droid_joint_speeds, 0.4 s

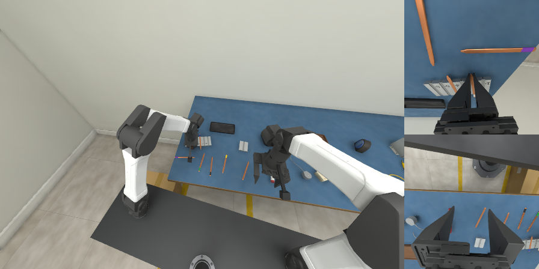R joints 26 9 104 71 90 22, 283 -175 142, -4 -3 -100, -6 100 -3, 75. L joints 15 27 109 27 101 34, 438 204 14, 33 10 -94, -34 94 -1, 7. Camera 27 22 701, 60 18 -78, 28 -96 0

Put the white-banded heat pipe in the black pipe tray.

[0.00, 0.00, 0.00, 0.00, 0.00, 0.00, 0.00, 0.00, -0.02, -0.06, 0.14, -0.01, -0.05, 1.00]
